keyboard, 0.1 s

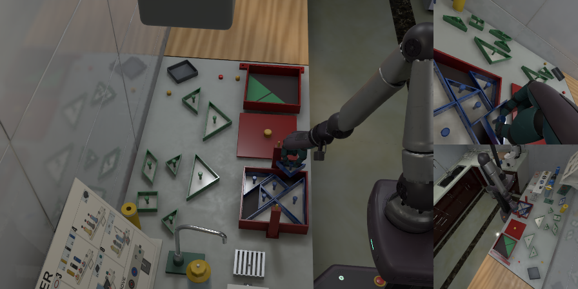R 234 1239 974, -1 100 -1, -92 0 40, 3, tips 16 34 125, 16 60 125, 7 45 63, -10 43 56, -22 42 51. Base. Camera 1363, 0 76 65, 100 0 0

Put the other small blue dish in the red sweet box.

> f3 x3
